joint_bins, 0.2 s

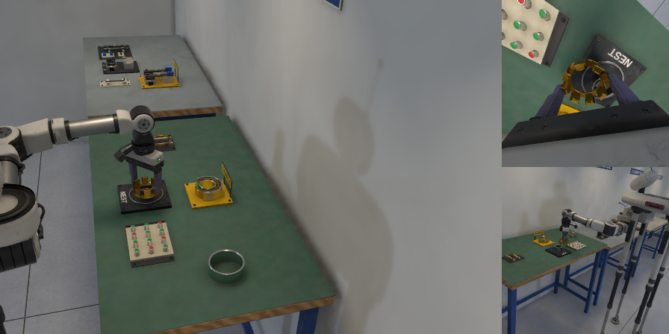R joints -101 95 86 99 84 94 138, 564 401 93, 0 0 -100, -69 73 0, 82. Torso joints 654. Base. Camera 445 -876 955, 29 80 -53, 95 -30 6

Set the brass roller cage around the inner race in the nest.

132 127 131 107 132 127 145 166 128 128 128 128
